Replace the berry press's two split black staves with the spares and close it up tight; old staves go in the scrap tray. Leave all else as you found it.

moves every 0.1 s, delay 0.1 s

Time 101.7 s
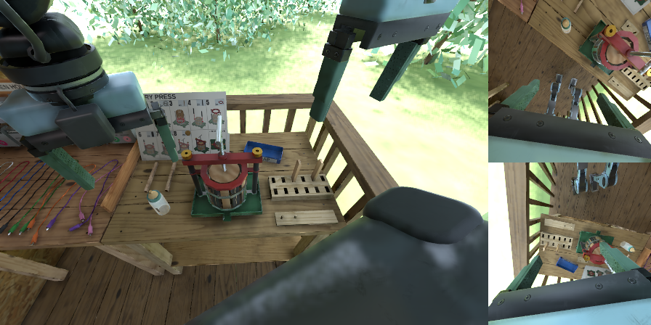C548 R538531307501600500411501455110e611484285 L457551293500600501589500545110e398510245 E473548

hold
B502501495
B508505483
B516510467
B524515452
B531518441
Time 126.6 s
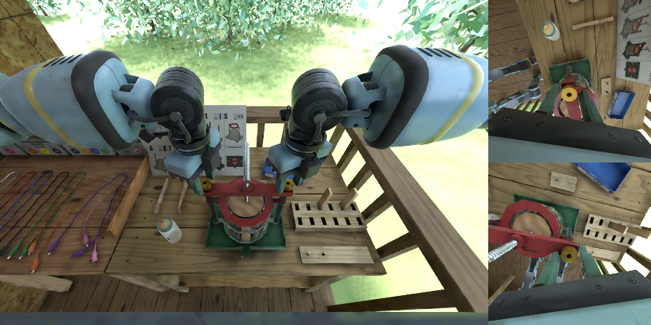C548 R526585309501600500595499533039e600523290 L477585309500600501550499586040e401529290 E500548

R499500500500558500500 L501500500500559500500
R499499500499558500500 L501500500500559500500
R499500501500560500500e497492499 L501500500500560500500
R499500501500559499500 L500500500500559500500
R500500500500559499500 L500500499500559500500e499503500
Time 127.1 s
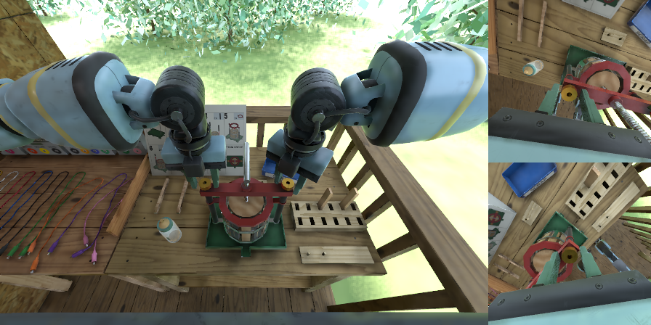C548 R526584309501600500573500432039e599519289 L477584309500600501600500495040e402532290 E500548

R500499501500556500461 L500500500500556500460
R500500501500538500500 L500500500500538500500
L500500500500515500500
R500500500500484500500 L500500500500483500500
R500500499500458500500e501504501 L500500500500458500500e500494500
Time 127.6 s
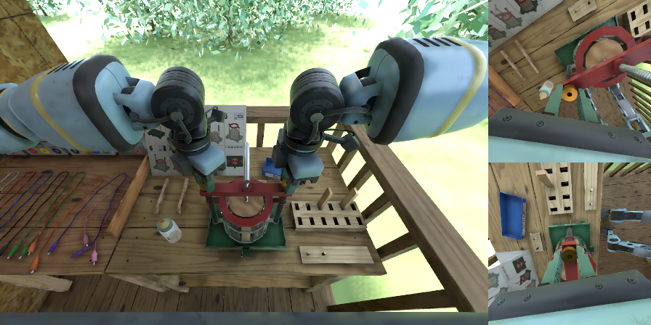C548 R526585309501600500518500402027e598517289 L477584309500600500577500437027e402534290 E500548

R500500499500446500500 L500500500500446500500
R500500499500444501500 L500500500500445500500
R500500499500445501500e502508501 L500500500500445500500
R500500499500444501500 L500500500500444500500e499494499
R501500499500445501500 L499500500500445500500
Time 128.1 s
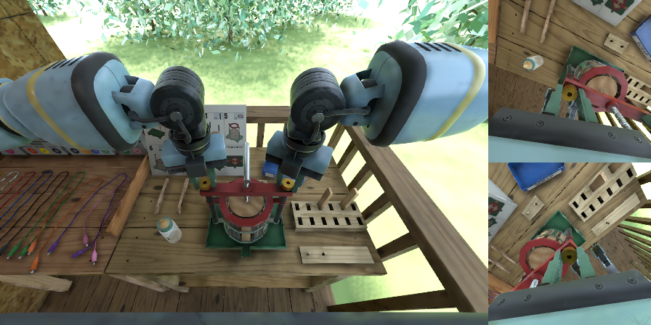C548 R526584309501600500591499460027e599520289 L477584309500600501596499529027e402531290 E500548

R501500499500444501500 L499500500500444500500
R501500499500444501500 L499500500500444500500
R501500500499444501500e503505500 L499500500500444500500e500494500
R501500500499444501500 L499500500500444500500
R501500500499444501500 L499500500500444500500
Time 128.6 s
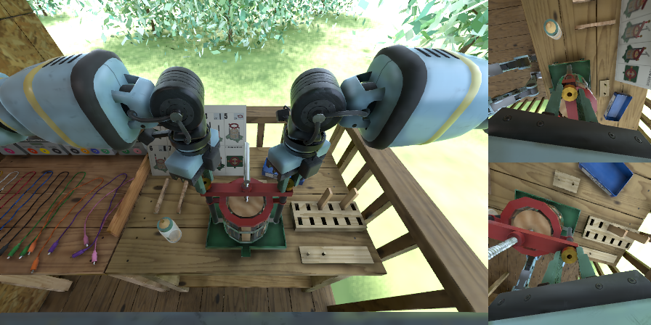C548 R526584309501600501582499558027e600523290 L477584309500600501525499597027e402529290 E500548

R501500500499445501500 L500500500500444500500e500495500
R501500500499444501500 L500500499500444500500
R501500501499444501500e501505500 L500500499500444500500e501493499
R501500501499444501500 L500500499500444500500
R501500501499445500500 L500500499500444499500
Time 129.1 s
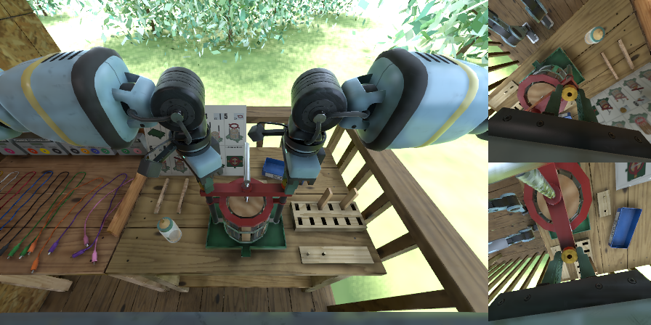C548 R526584309501600501493499600027e600527290 L477584309500600501430499571027e402526289 E500548

R501500501499444500500e501503500 L500500499500444499500e499493498
R501500501499444500500 L500500499500444500500
R501500501500444500500 L500500499500444499500
R500500501500444500500 L500500499500444499500
R500500501500445500500 L500500499500445499500e500492498
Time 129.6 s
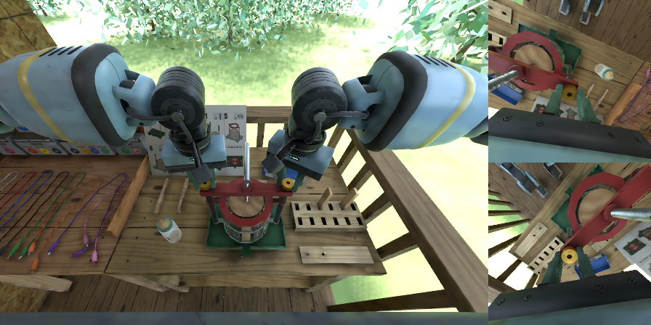C548 R526584309501600500411501545027e601529290 L477584309500600501403500476027e402523289 E500548

R500500501500444500500 L500500500500444499500
R500500501500445500500e498502501 L500500500500444499500
R500500501500445500500 L500500500500444500500
R499500501500448500500 L500500500500448500500
R500500501500467500500 L500500500500468500500
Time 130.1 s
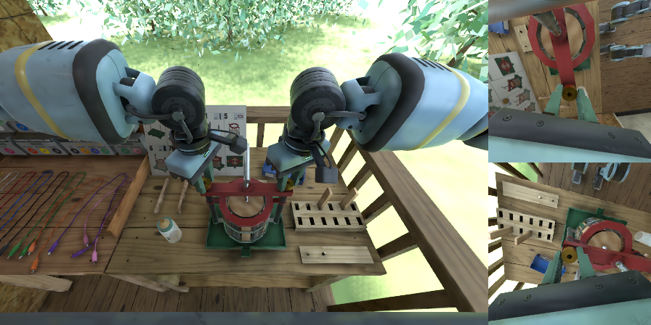C548 R526584310501600500415501447027e600532291 L477584309500600501470501405027e403520288 E500548

R500500501500487500500 L500500500500488500500
hold
hold
R500500501500504500512 L500500500500503500512
R500500501500511500500 L500500500500510500500e499497499
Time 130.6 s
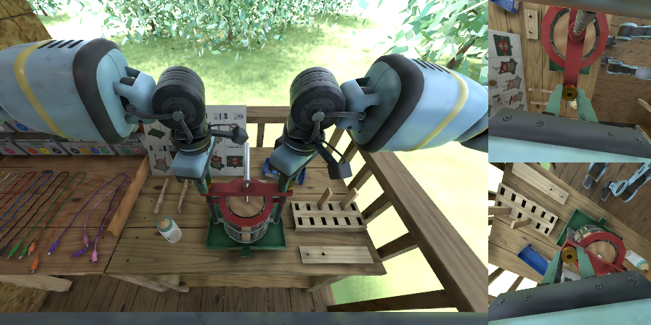C548 R526584310501600500427501431028e600533291 L477584309500600501489501401027e403519288 E500548

R500500501500530500500e502496499 L500500499500529500500
R501500500500548500500 L500500499500548500500
R501500500499557500500e500493499 L500500500500557500500
R501499500500559500500 L500499500500559500500
R501499500500559500500 L499500500500559500500
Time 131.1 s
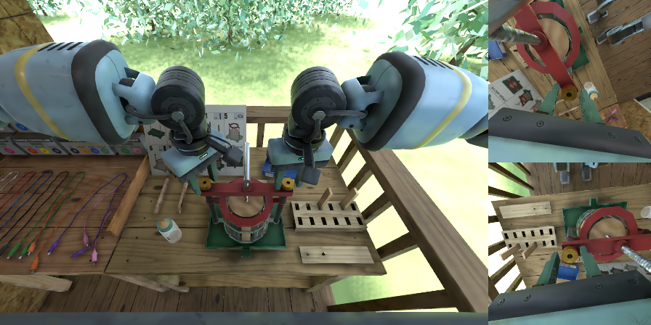C548 R526584310501600500400501498039e600531291 L477584308500600500426500433039e403521288 E500548

R501501499500559500500 L499501500500559500500e497505500
R500500499500560500500 L500500500500560499500
R500500499500559500500e500493499 L500499500500559500500
R500500499500559500500 L499500500500559500500
R500500499499559500500 L499500501500559500500
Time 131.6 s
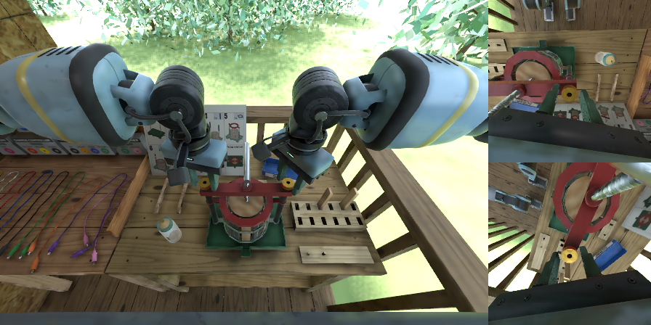C548 R527584310501600500451500587039e601529290 L477584308500600501406500534039e402524289 E500548

R500501499499559500500e500495499 L500501501500560500500
R500500500500559499500 L500500501500559500500
R500499499500560499500 L500500500500560500500e499504501
R499499499500560500500 L500500500500559499500
R499500499500559500500e499493499 L500500501500559500500
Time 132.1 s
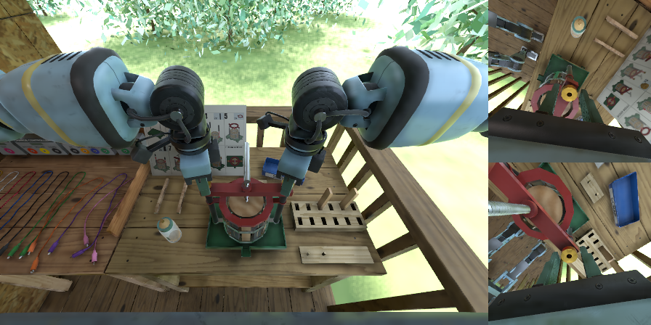C548 R527584309501600500555500583039e600525290 L477584309500600501488499599039e402528289 E500548

R499500500500558500500 L500500501500559500500
R499500500500559499500e498491499 L501500500500559500500e500502500
R499501499499559499500 L500501500500559500500
R499500500500560500500 L500500500500560500500
R500500501500559500500e499491498 L501500500500559500500
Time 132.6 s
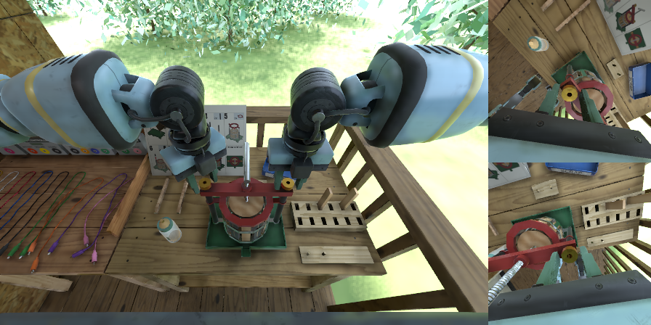C548 R526584309501600500599499490039e599522289 L477584309500600501582499557039e402530290 E500548

R500500501500558500500 L501500500500558500500
R499499501500559499500 L501500500500559500500e499501500
R499500500499559499500 L500500500500559500500
R499500501500556500461 L500499500500556500461
R500501501500538500500 L500500500500538500500
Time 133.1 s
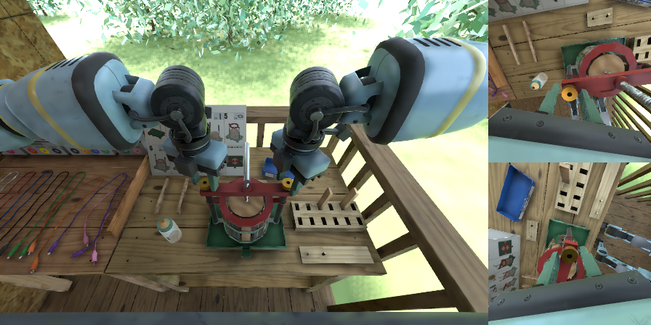C548 R526584309501600500538499408039e598517289 L477584309500600501589500455039e402532290 E500548

hold
R500500500500484500500e500500500 L500500500500484500500
R500500500500458500500 L500500500500458500500
R501500500500447500500 L500500500500446500500e499493499
R501500500500444501500 L500500500500444500500
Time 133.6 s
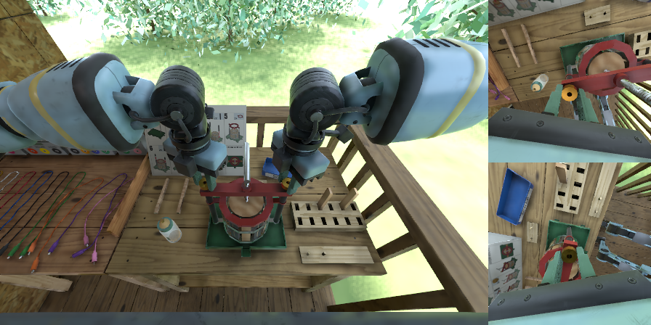C548 R526584309501600500552499414027e598517289 L477584309500600501595500469028e402533290 E500548

R501500500500444501500e503505500 L500500500500445500500
R501499500500444501500 L500500500500444500500
R501499500500444501500 L499500500500443500500
R501499500500444501500 L499500500500444500500
R501499500500444501500 L499500500500444500500e500493499
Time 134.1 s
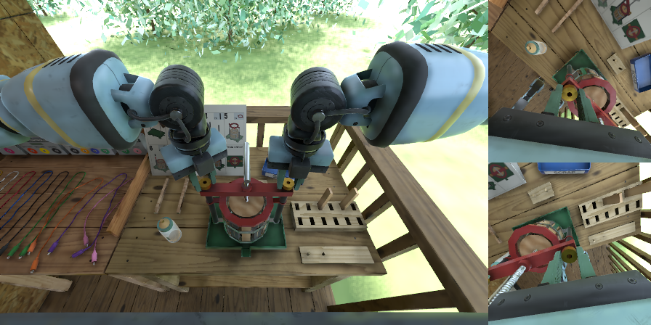C548 R526584309501600500600499500027e599521289 L477584309500600501576499565028e402530290 E500548

R501499500500444501500 L500500500500444500500
R501499501500444501500e502505500 L500500500500445500500
R501499501499444501500 L500500500500444500500
R501499501499444501500 L500500500500444500500
R501499501499444501500e502505500 L500500500500443500500e498494498
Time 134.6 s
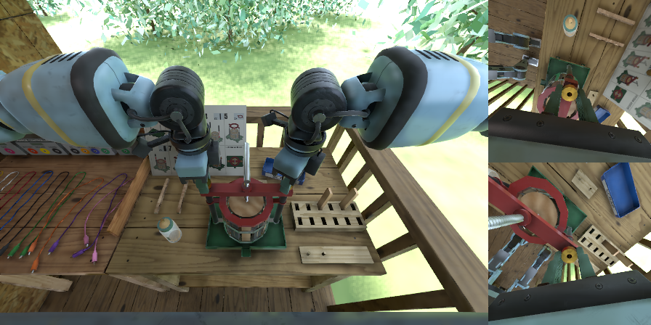C548 R527584309502600500552499586027e600525290 L477584309500600501484499599028e402528290 E500548

R500499501499444501500 L500500500500444500500
R500499501499444501500 L500500500500444500500
R500499501499444501500e501505501 L500500500500444499500
R500499501499444501500 L500500500500444500500e499491498
R500499501499444501500 L500500500500444500500
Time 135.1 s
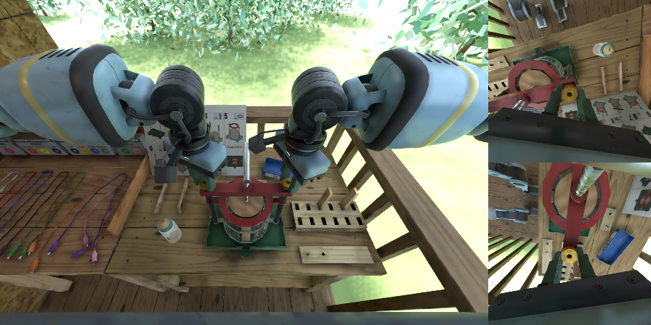C548 R527584310501600501453500588027e600528290 L477584309500600501407500537028e402525289 E500548

R500499501499444500500 L500500500500444500500
R500499501499444500500e499503501 L500500500500444500500
R499499501499444500500 L500500500500444500500
R499499500500445500500 L500500500500445500500
R499499500500444500500e499503501 L500500500500444500500e501490498
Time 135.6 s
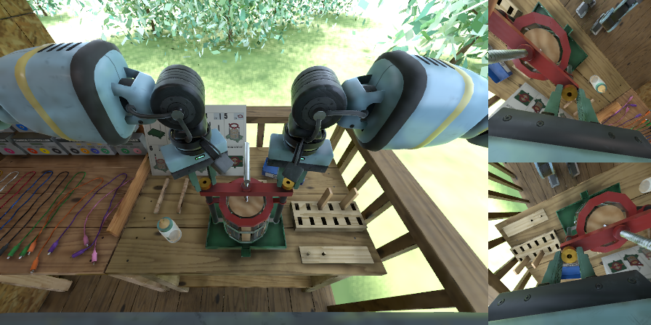C548 R526584310501600500400501505027e600530291 L477584309500600501421500439028e403522289 E500548

R500499500500444500500 L500500500500444500500
R500499500500448500500 L500500500500448500500
R500499500500467500500 L500500500500467500500
R500499500500488500500 L500500500500487500500
hold
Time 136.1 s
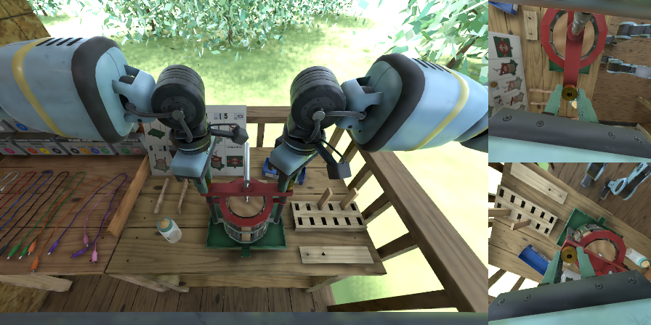C548 R526584310501600500427501432027e600533291 L477584309500600500489500401028e403518288 E500548

hold
R500499500500503500512 L500500500500504500512
R500499500500510500500 L500500500500511500500
R501500500500529500500e501495499 L500500500500529500500
R501501501499548500500 L500500499500548500500
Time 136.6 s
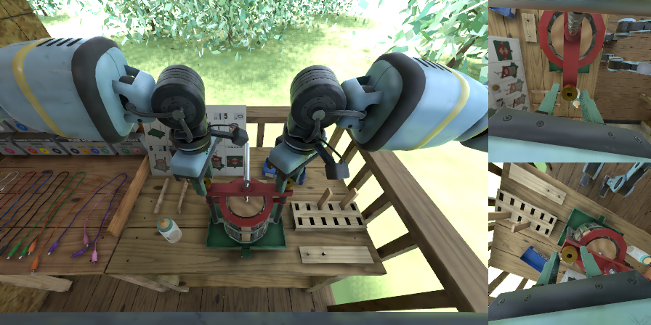C548 R526584310501600500420501440039e600533291 L477584309500600500478500403040e403519288 E500548

R501500500499557500500 L500500499500557500500e499506501
R501500500500559499500e501494499 L499500500500559500500
R501500499500559499500 L499500500501559500500
R500500499500559500500 L500500500500560499500
R501501499500559500500e501495499 L500501500500559500500
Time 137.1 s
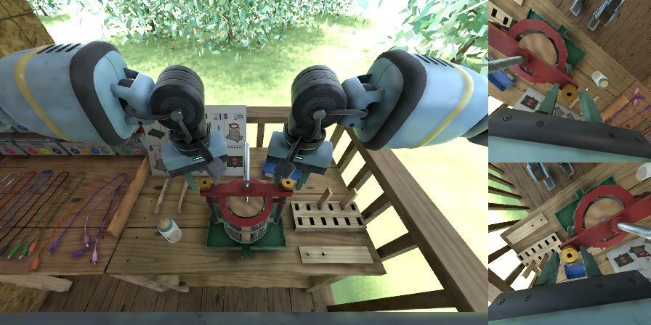C548 R526584310501600500408501540039e600530291 L477584308500600501404500471040e402522289 E500548

R501500500500559500500 L499500501500558500500e498504500
R500499499500560500500 L499500500500559500500
R500500499500559500500 L500499500500559500500
R500501499499559500500e499493499 L500500500500559500500
R500500499499559500500 L500500501500559500500
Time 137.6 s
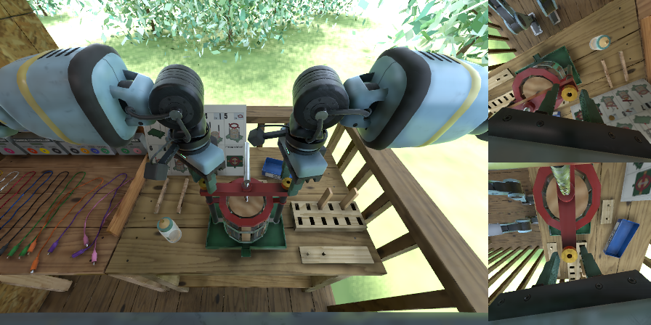C548 R527584309501600500493500600039e601527290 L477584308500600501430500571040e402526289 E500548

R499499499500558499500 L500500501500559500500
R499500499500559499500 L500501500500559500500e499503501
R499500499500559500500e498492499 L500500501500559500500
R500500499500559500500 L500499501500559500500
R500500500500559499500 L500500500500559500500
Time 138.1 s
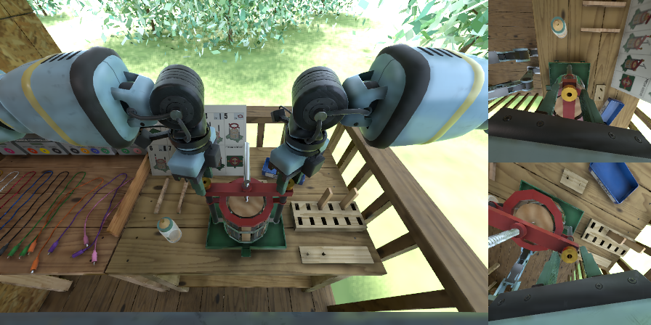C548 R526584309501600500585500552039e600524290 L477584309500600501530499595040e402528289 E500548

R499500500500559499500e497494500 L500501500500559500500
R498500500500560500500 L500500500500560500500
R499500500500559500500e497492499 L501500500500559500500
R500500501500559500500 L501500500500559500500e499502500
R499499501500559500500 L501500500500559500500
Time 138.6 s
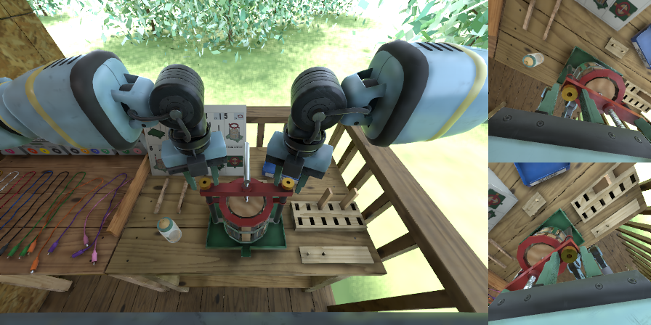C548 R526584309501600500586499449039e599520289 L477584309500600501598500518040e402531290 E500548

R499500501499559500500 L500500500500560500500
R500501501499555499460e497492499 L500501500500555500460
R500500501500538499500 L500500500500538500500
hold
R500499500500484501500 L500500500500484500500
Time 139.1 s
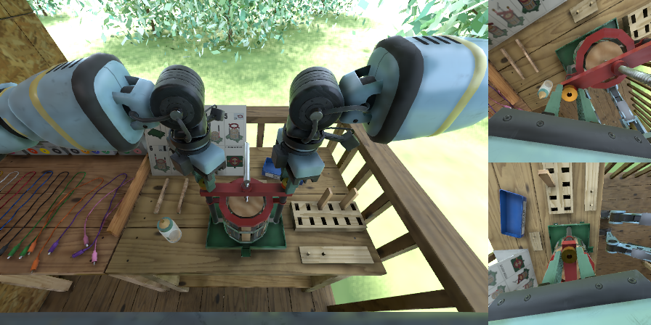C548 R526584309501600500516500401026e598516289 L477584309501600501576500435027e402534290 E500548

R500499500500459501500 L500499500500458500500e499493499
R500499499500447501500 L500499500500447500500
R500499499500444501500 L499499500500445500500
R500499499500444501500e503505500 L499499500500444500500
R501499500500444501500 L500499500500443500500e499493499
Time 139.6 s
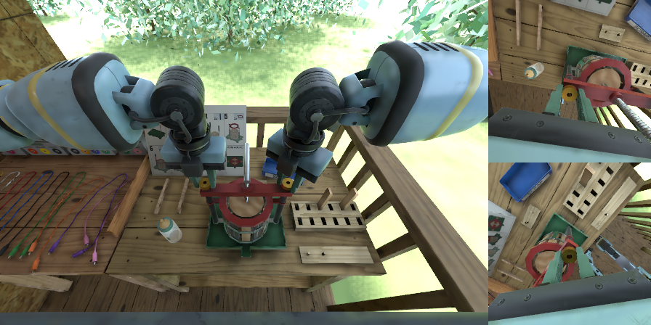C548 R526584309501600500582499442026e599520289 L477584309500600501600500508027e402532290 E500548

R501498500500444501500 L500499500500443500500
R501498500500444501500 L500499500499445500500
R501498500500444501500 L500499500500444500500
R501499500499445501500 L500499500500444500500e499493499
R501500500500444501500 L500499499500444500500
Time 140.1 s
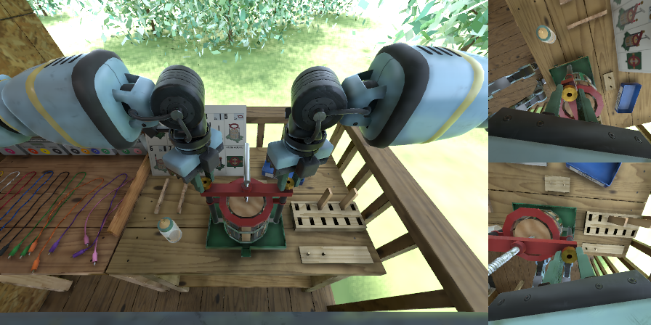C548 R526584309501600500592499540026e600523290 L477584309500600501543499590027e402530290 E500548

R501500500500444501500e501504500 L500499499500445499500
R501499501500444500500 L500499500500444500500
R500499501500444500500 L500499500500444500500
R500500501500445500500 L500499500500445500500e501493499
R500500501500444500500 L500500500500444500500
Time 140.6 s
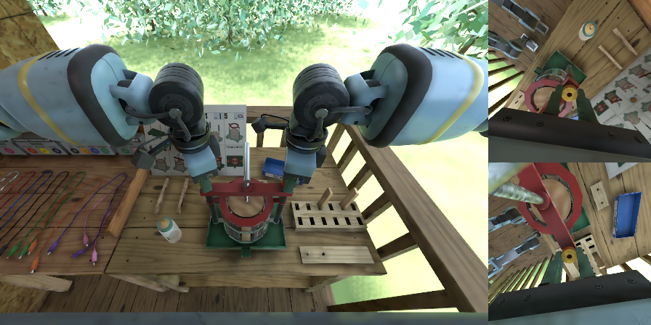C548 R527583309501600500512500599026e601526290 L477583309500600501445500584027e402527289 E500548

R500499501500445501500e501504501 L500499500500445500500
R500500501500445501500 L500500500500445500500
R500500500500445501500 L501499500500444500500e502492499
R500500501500445500500e499503501 L501499500500444500500
R499499501501444500500 L501499500500444500500
